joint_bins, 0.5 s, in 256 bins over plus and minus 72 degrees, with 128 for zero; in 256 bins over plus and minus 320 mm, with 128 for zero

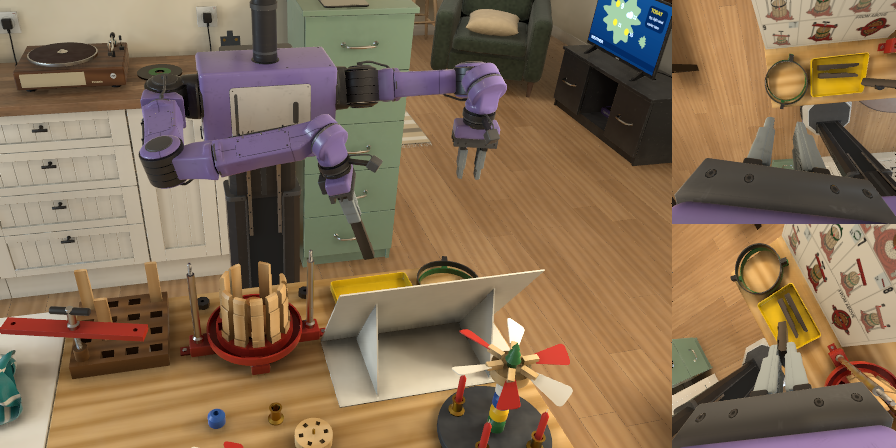R joints 85 8 102 91 -63 -98 -137, 436 135 260, 1 34 -94, 94 -33 -11, 11. L joints 114 84 86 111 -28 -137 -116, 419 409 333, 0 -1 -100, -28 -96 1, 28. Torso joints 797. Base. Camera 1557 -207 1019, -80 22 -56, 24 97 3

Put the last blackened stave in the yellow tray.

108 115 125 120 98 151 93 0 128 128 128 128 128 128 128 76 128 128 128 128
